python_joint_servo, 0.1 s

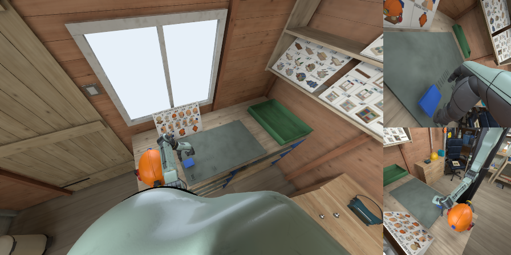R joints 19 18 68 -42 -98 67, 464 -274 116, -42 4 -91, -9 -100 0, 64, tips 19 0 149, 20 112 150, 8 52 90, -13 49 80. Torso joints 834. Base. Head -36 52. Camera 91 -44 1027, 50 -36 -78, -59 -81 0
arm.servo_j([0.324, 0.317, 1.185, -0.732, -1.712, 1.164])
arm.gripper.move(0.064)
arm.move_thumb(0.019, 0.000, 0.149)
arm.move_index(0.020, 0.112, 0.150)
arm.move_middle(0.008, 0.052, 0.090)
arm.move_ring(-0.013, 0.049, 0.080)
torso.move(0.834)
base.move(0.000, 0.000, 0.000)
head.move(-0.626, 0.902)

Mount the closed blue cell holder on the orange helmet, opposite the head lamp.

arm.servo_j([0.331, 0.395, 1.003, -0.715, -1.711, 1.284])
arm.move_thumb(0.019, -0.001, 0.149)
head.move(-0.623, 0.902)
